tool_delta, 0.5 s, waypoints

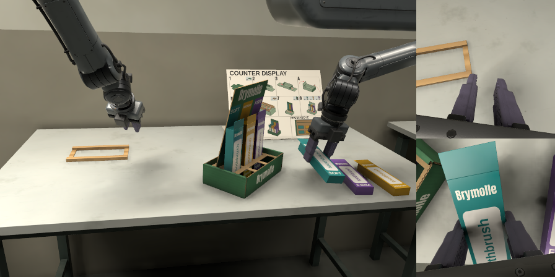R 339 395 943, -17 98 13, 96 13 25, 51. L -226 334 1009, 1 72 69, 98 14 -16, 26. Base. Camera 481, 1 34 94, 100 -3 0

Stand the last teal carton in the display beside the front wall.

R505441443532553480498 L500500500 B500500500
